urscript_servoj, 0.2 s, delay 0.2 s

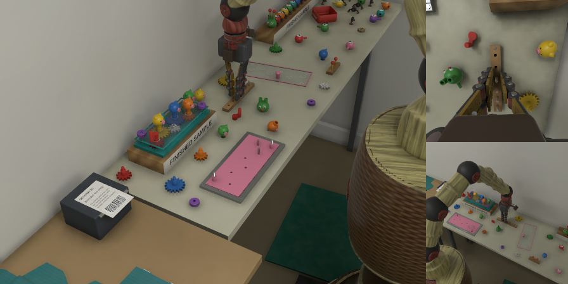R joints 28 30 29 83 2 38 -105, 588 -259 36, -1 0 -100, 97 -25 -1, 15. Torso joints 208. Base. Camera 247 1080 931, 23 -75 -62, -96 -28 -2
servoj([0.4820, 0.5166, 0.5088, 1.4544, 0.0377, 0.6652, -1.8272])
rq_move(226)
set_torso([0.208])
set_base([0.000, 0.000, 0.0000])

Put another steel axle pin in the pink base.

servoj([0.4816, 0.5181, 0.5131, 1.4566, 0.0342, 0.6546, -1.8235])
rq_move(255)
set_base([0.000, 0.000, 0.0001])
